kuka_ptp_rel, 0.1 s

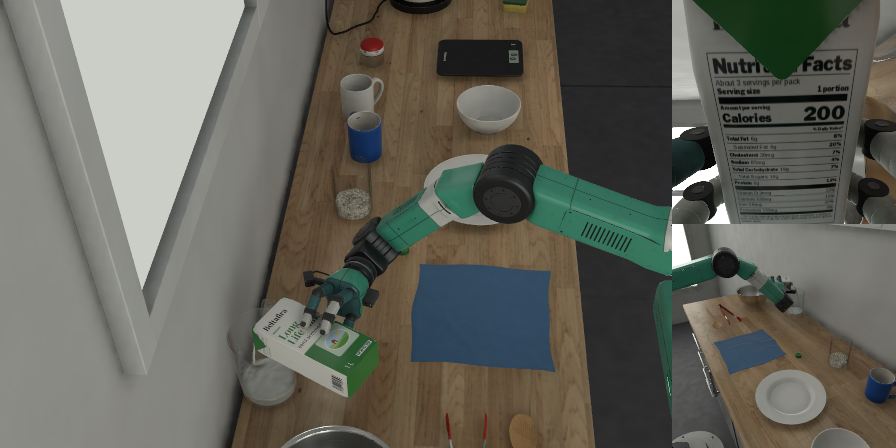R joints 15 69 68 93 87 43, 732 82 187, 33 95 0, 0 0 -100, 52, tips 18 -33 146, 18 35 146, -18 35 146, -18 -33 146. Torso joints 901. Camera 500 1141 1404, 13 -74 -67, -99 -11 -6

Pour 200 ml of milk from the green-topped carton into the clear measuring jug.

PTP_REL {A1 0.02, A2 -0.09, A3 0.10, A4 -0.01, A5 0.01, A6 -0.01}
GRIP(37.6)
